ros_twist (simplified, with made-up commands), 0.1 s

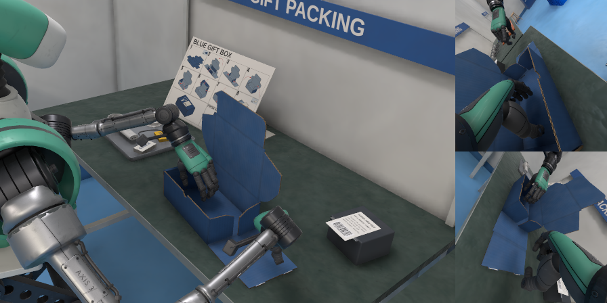R 539 -269 80, 36 4 -93, 25 96 14, 23, tips 16 21 106, 17 73 107, 6 43 74, -10 40 66, -21 39 60. L 516 57 51, 17 4 -99, -19 98 0, 70, tips 15 -4 124, 21 -89 125, 4 -90 125, -12 -90 121, -27 -90 109. Base. Camera -33 -927 817, 48 73 -49, 85 -52 6

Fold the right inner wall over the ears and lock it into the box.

right_twist: {linear: {x: -0.004, y: -0.021, z: -0.099}, angular: {x: 0.00, y: 0.00, z: 0.00}}
right_gripper: {position: 0.019}
right_thumb: {thumb_x: -0.001, thumb_y: -0.080, thumb_z: 0.016}
right_index: {index_x: -0.011, index_y: 0.085, index_z: 0.029}
right_middle: {middle_x: -0.003, middle_y: 0.011, middle_z: 0.025}
right_ring: {ring_x: 0.000, ring_y: 0.003, ring_z: 0.023}
right_little: {little_x: -0.010, little_y: 0.000, little_z: 0.023}
left_twist: {linear: {x: -0.004, y: 0.000, z: -0.083}, angular: {x: 0.00, y: 0.00, z: 0.00}}
left_gripper: {position: 0.070}
left_thumb: {thumb_x: 0.000, thumb_y: 0.000, thumb_z: 0.000}
left_index: {index_x: 0.000, index_y: 0.000, index_z: 0.000}
left_middle: {middle_x: 0.000, middle_y: 0.000, middle_z: 0.000}
left_ring: {ring_x: 0.000, ring_y: 0.000, ring_z: 0.000}
left_little: {little_x: 0.000, little_y: 0.000, little_z: 0.000}
cmd_vel: {linear: {x: 0.000, y: 0.000}, angular: {z: 0.00}}
